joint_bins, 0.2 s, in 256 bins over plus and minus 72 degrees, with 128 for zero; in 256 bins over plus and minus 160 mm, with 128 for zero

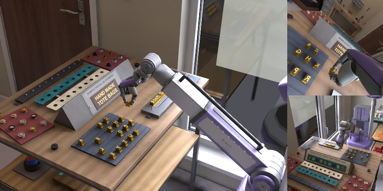R joints -4 124 146 -2 -91 4, 665 55 81, -7 1 -100, 100 -1 -7, 0, tips 15 34 122, 16 62 122, 7 33 70, -8 29 64, -17 31 57. Torso joints 289. Base. Camera -86 1203 1021, 42 -72 -55, -86 -51 1

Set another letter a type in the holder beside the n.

137 129 123 133 125 121 0 128 128 128 128 128 128 128 128 128 128 128 128 128 128 128 128 128 128 128
